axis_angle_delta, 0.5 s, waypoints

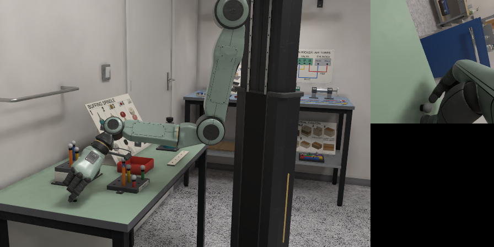R 573 -194 24, 40 -34 -85, 65 76 0, 14, tips 20 33 149, 20 80 150, 8 52 89, -13 49 79. Base. Camera 939 983 523, -56 -80 -21, -82 57 2

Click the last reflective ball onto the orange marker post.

position: 0.0 0.0 0.0; gripper: 0.2; thumb: 0.0 0.9 0.0; index: 0.1 -0.9 0.0; middle: 0.0 0.0 0.0; ring: 0.0 0.0 0.0
base: 0.0 0.0 0.0
